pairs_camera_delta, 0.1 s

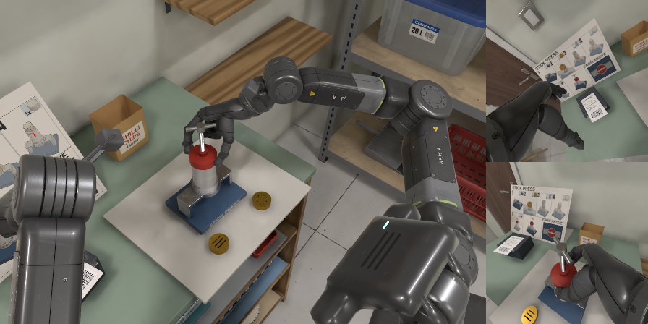R -80 -17 918, -31 91 27, -87 -38 32, 53, tips 15 13 124, 24 82 125, 7 81 125, -10 40 62, -21 39 56. L -280 107 641, -1 65 76, 87 37 -31, 96, tips 15 12 123, 21 -106 124, 4 -106 125, -13 -107 122, -28 -104 102. Base. Camera 858, 2 -65 -76

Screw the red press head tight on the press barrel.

R: position x=+1 y=+1 z=-1 rotation rx=-0.4 ry=+14.1 rz=+16.3 grip=-15 thumb thumb_x=+1 thumb_y=+15 thumb_z=-2 index index_x=-1 index_y=-9 index_z=-1 middle middle_x=+0 middle_y=-9 middle_z=-2 ring ring_x=+0 ring_y=+0 ring_z=-3 little little_x=+1 little_y=+1 little_z=-2 | L: position x=-1 y=+0 z=+0 | base forward=+0 left=+0 turn_left=+0.0
